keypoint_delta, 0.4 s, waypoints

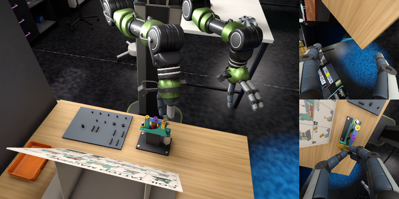R 55 480 402, -1 100 5, -21 -5 98, 3, tips 0 -12 145, 12 7 146, -12 9 147. L 343 525 480, 20 72 -66, -21 70 69, 126, tips 0 75 145, 12 -74 147, -12 -74 147. Base. Camera 1533, 1 72 69, 100 -1 0

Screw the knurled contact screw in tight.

R493501501493501507526501491t500507498i500497498m500495498 L500500499500500502499501501i500500500m500500500 B500500500
